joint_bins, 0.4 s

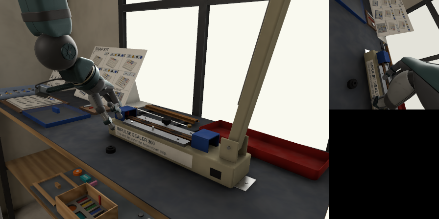R joints 79 28 141 -37 -30, 139 -443 101, -25 -31 -92, 56 -82 12, 31, tips 15 17 125, 15 81 126, 6 44 74. Torso joints 700. Base. Camera -354 -82 310, 63 -72 -28, -74 -67 3

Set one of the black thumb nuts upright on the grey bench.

113 167 138 44 31 61 128 130 128 128 123 127 128 128 128 128 128 128 128
